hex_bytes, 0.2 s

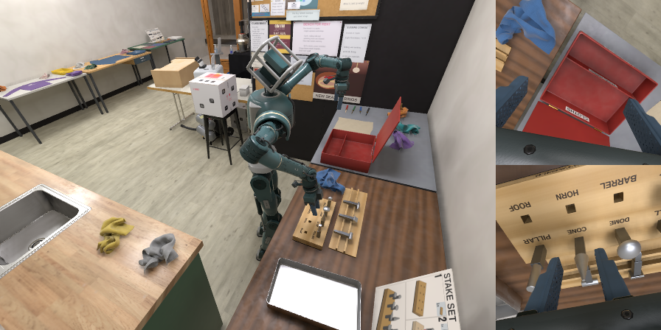R 264 873 765, 25 96 -14, 46 1 89, 38. L 472 577 1291, 0 100 0, 14 0 99, 110. Base. Camera 1005, -4 61 79, 100 7 0

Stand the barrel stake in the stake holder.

7347E57797F594A7FFA84800800800800800800000800800800
